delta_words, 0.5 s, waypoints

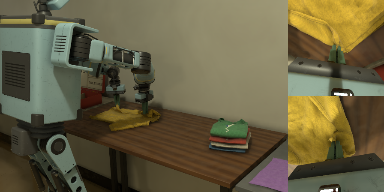R -19 594 1881, 2 100 2, 67 -3 74, 2. L -190 579 2016, 6 100 4, -98 5 19, 3. Base. Camera 1408, -1 26 97, 100 5 0

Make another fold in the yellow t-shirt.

R left 3 up 24 away 1 tipaway 2 cw 2 tipright 2 close 2 L left 3 up 13 away 20 tipaway 1 ccw 18 tipright 3 close 3 B500500500
